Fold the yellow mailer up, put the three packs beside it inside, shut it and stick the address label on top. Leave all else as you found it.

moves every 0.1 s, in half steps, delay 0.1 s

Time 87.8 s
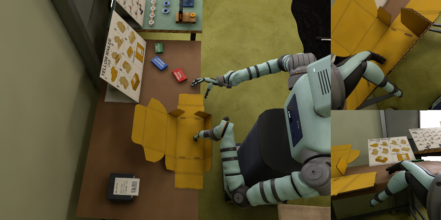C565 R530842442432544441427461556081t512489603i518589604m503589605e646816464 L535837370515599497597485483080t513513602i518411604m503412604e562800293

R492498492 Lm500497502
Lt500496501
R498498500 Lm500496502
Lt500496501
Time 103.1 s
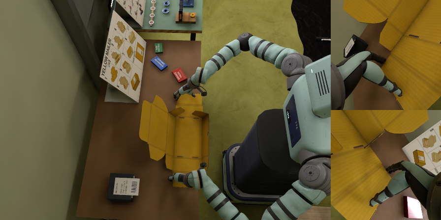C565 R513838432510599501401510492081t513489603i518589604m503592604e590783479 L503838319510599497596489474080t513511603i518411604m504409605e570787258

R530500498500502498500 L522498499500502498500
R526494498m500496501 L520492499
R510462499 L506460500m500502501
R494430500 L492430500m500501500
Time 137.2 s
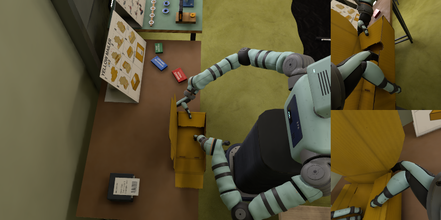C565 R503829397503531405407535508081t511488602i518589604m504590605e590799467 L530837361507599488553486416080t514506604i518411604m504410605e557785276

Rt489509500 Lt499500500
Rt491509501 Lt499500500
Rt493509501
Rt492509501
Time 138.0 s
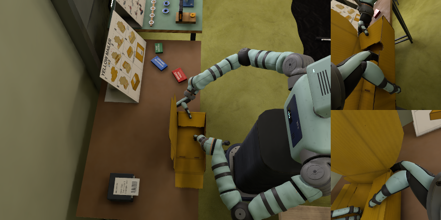C565 R503830397503531405406534508081t515487601i518589604m504590605e590799467 L530837361507599488553486416080t513505604i518411604m503410605e557785276

hold
Rt494507501
Lt501500500
Rt494506501
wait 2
Lt499500500
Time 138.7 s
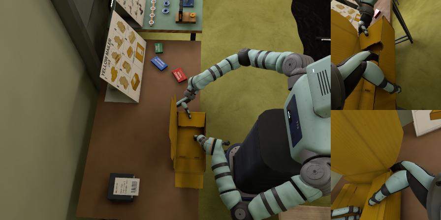C565 R503830397503530405406534508081t517488601i518589604m504590605e590800467 L530837361507599488553486416080t514506604i518411604m504410604e557784276

hold
Lm501508502
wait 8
Lm501508501
hold
hold
Lm501508502
hold
hold
Lm501508503
hold
hold
hold
hold
L516474493t499496501i500503501m501512502
L528438494t499494502m500508501
L514426505500508498500t499496501i500507501m499504499
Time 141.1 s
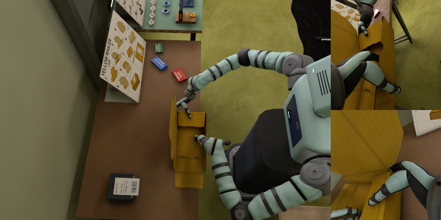C565 R503830397503530405406534508081t517488602i518589604m504590605e590800467 L532833360508599487553484416076t513504604i518413605m504419607e556781275

L499438516504516500500t500499500i500511500m499501498
L491458523508524502500t500502500i500506500m500503499
L487474525512530503500i500503500m500504500
L486480527514532503500t500494500i500502500m500502500
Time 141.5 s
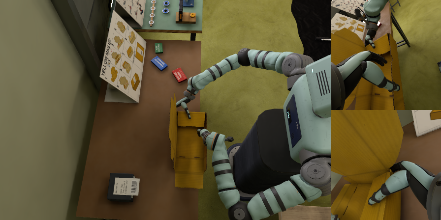C565 R503830397503530405406534508081t517489602i518589604m504590605e590800467 L532822365505599490540489409068t513502605i518422605m503421605e554776276

L486480531514532503500t501480501i500511501m500505500
L486480533514532505500t500498500i500502500m500501500
L486480535514534505500t500502500i500500499m500502500
L488486541514534503500t500493499i500506499m500504499
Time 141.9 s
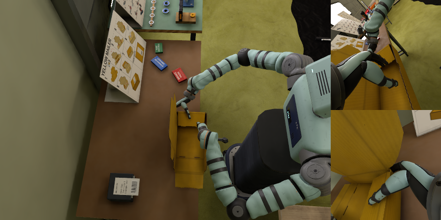C565 R503830397503530405406534508081t517489602i518589604m504590605e590800467 L528817372501600500516500401054t513493606i518428606m503425605e553778281

L491490551514532503500t500504499i500498500m500499500
L498500566512534501500t500501499i500499500m500499500
L505508580510534499500t500506499i500494500m500497500
L507510578508530500500
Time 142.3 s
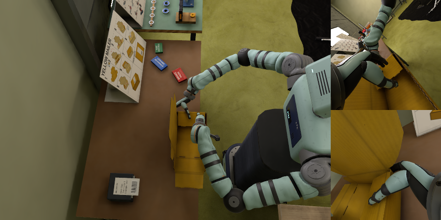C565 R503830397503531405406534508081t517489602i518589604m504590605e591800467 L526817385502599510489510401056t513495605i518427606m503425605e551781295

L506508566506524502500i500498500m500499500
L504504536504514502500
L503500510
hold
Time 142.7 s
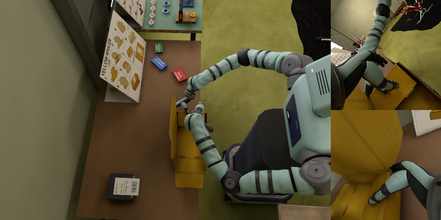C565 R503830397503530405406534508081t517490602i518589604m504590605e590800467 L527818397504599513474514404060t513497604i518424605m503424605e551782306

hold
hold
hold
L500498498
hold
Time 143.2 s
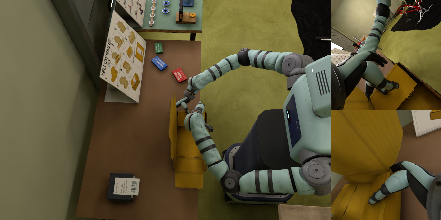C565 R503830397503530405406534508081t517490602i518589604m504590605e591800467 L527819397503599513474514404060t513497604i518424605m503424605e551782306

L500498498
hold
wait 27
L498508502498496500500t500498500m500501500
L496518504496494500500t500499500i500501500
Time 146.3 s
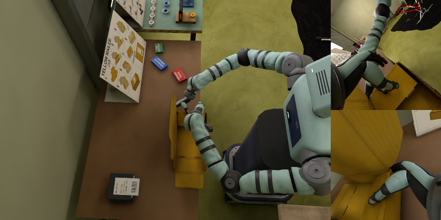C565 R503830397503530405406534508081t517490602i518589604m504590605e590800467 L527819397503599513476513404060t513497604i518424605m503424605e551782306

L494520506496492502500
L494520506496492502500t500496500i500502500m500503500
L496518502494492502500t500494500i500504500m500505500
L498518498494490502500t500495500i500504500m500505500
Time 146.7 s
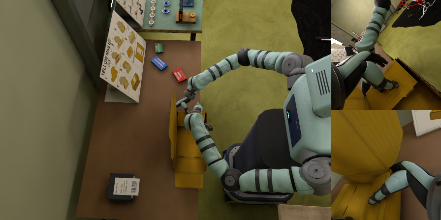C565 R503830397503530405406534508081t517490602i518589604m504590605e590800467 L525824398502600509481509402053t513493604i518427605m503427605e552783308

L498518498494490500500t500499500i500500499m500501500
L498518498494492500500t500493500i500504500m500502500
R502496500 L500516500494494502500t501483498i500511499m500506499
R500492500 L500516500494494500500t502473494i500518498m500510498
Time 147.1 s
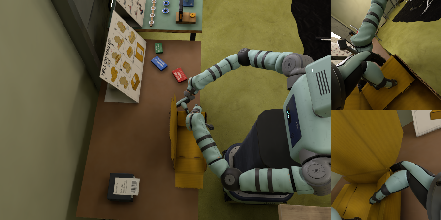C565 R503830397503531405406534508081t514492602i518589604m504590605e591799467 L525829398500600504488504401041t513486604i518433605m503431605e552783309

R500488502t496502500 L500514502496496500500t501482497i500510499m500506499
R502486500 L502512502496496502500t501487497i500512498m500507499
R502490498 L502514500496496502500t500491498i499514497m500508499
Rt503497501 L500514500496494500500t500490498i499515497m500509499
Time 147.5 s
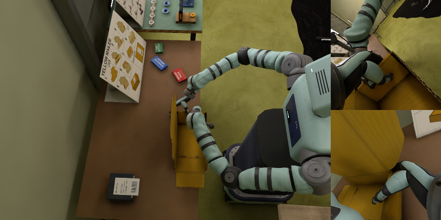C565 R503828397503531405406533508081t510494602i518589604m504590605e590799468 L525832399500600501491501400018t514472602i518441604m503440603e552784310

Rt504496501 L502514500498492500500t500489497i499512497m500507499
L502518500500488500500t501487496i500511497m500506499
Rt499498500 L500522500500486500500t502487496i500509498
Rt499499500 L500528500498488500500t502485495i500509498
